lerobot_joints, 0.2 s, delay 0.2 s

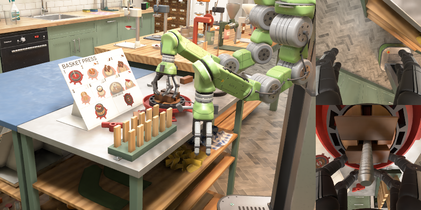R joints -15 2 57 63 134 143 -7, 547 -33 99, 12 21 -97, -87 50 -1, 84, tips 19 -51 146, 18 49 146, -18 13 142, -18 -14 142. L joints 36 -20 81 56 109 160 164, 404 428 91, 0 0 -100, 0 -100 0, 126, tips 18 74 147, 18 -74 147, -18 -74 147, -18 74 147. Torso joints 678. Base. Camera 521 1514 630, 3 -93 -36, -100 -4 2
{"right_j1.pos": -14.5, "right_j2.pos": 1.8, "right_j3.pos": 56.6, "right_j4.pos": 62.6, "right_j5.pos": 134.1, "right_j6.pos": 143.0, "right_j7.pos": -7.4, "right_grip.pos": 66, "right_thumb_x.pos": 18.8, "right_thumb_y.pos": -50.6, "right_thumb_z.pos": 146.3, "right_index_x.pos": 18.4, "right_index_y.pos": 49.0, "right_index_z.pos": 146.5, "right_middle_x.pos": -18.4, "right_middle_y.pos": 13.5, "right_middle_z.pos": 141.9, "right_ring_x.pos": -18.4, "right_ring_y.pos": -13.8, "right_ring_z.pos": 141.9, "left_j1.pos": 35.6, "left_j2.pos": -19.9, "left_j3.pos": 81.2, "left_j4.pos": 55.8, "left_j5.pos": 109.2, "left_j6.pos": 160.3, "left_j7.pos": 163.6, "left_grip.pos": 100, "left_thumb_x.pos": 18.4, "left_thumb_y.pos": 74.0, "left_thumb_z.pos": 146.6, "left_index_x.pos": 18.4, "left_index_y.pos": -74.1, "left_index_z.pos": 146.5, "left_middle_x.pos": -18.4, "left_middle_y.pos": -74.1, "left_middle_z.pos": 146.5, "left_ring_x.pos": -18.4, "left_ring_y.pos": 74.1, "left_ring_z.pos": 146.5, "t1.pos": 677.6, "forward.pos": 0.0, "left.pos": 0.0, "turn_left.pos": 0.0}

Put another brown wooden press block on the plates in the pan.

{"right_j1.pos": -14.5, "right_j2.pos": 1.8, "right_j3.pos": 56.3, "right_j4.pos": 62.8, "right_j5.pos": 134.4, "right_j6.pos": 142.7, "right_j7.pos": -7.2, "right_grip.pos": 68, "right_thumb_x.pos": 19.3, "right_thumb_y.pos": -51.2, "right_thumb_z.pos": 146.3, "right_index_x.pos": 18.4, "right_index_y.pos": 50.5, "right_index_z.pos": 146.5, "right_middle_x.pos": -18.4, "right_middle_y.pos": 15.0, "right_middle_z.pos": 141.9, "right_ring_x.pos": -18.4, "right_ring_y.pos": -15.3, "right_ring_z.pos": 141.9, "left_j1.pos": 31.7, "left_j2.pos": -16.9, "left_j3.pos": 83.3, "left_j4.pos": 49.2, "left_j5.pos": 108.0, "left_j6.pos": 159.4, "left_j7.pos": 156.7, "left_grip.pos": 85, "left_thumb_x.pos": 18.4, "left_thumb_y.pos": 60.3, "left_thumb_z.pos": 146.8, "left_index_x.pos": 18.4, "left_index_y.pos": -61.9, "left_index_z.pos": 146.7, "left_middle_x.pos": -18.4, "left_middle_y.pos": -61.9, "left_middle_z.pos": 146.7, "left_ring_x.pos": -18.4, "left_ring_y.pos": 61.8, "left_ring_z.pos": 146.7, "t1.pos": 677.6, "forward.pos": -0.1, "left.pos": -0.2, "turn_left.pos": 0.0}
